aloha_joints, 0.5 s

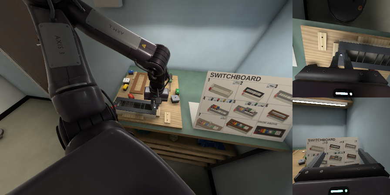R joints 15 27 19 143 -67 -29 -109, 495 -159 1146, 87 49 -7, 50 -86 11, 110. L joints -12 133 13 136 -56 26 -163, 348 285 940, 0 0 -100, -69 72 0, 16. Torso joints 653. Base. Head 50 47. Camera 104 61 1364, 43 53 -73, 77 -64 0
[-0.212, 2.317, 0.227, 2.367, -0.976, 0.448, -2.843, 0.14, 0.253, 0.466, 0.332, 2.488, -1.177, -0.513, -1.901, 1.00, 0.653, 0.000, 0.000, 0.000, 0.881, 0.820]

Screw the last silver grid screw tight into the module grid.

[-0.185, 2.320, 0.238, 2.356, -0.997, 0.485, -2.788, 0.12, 0.253, 0.466, 0.333, 2.489, -1.178, -0.513, -1.900, 1.00, 0.653, 0.000, 0.000, 0.000, 0.881, 0.820]
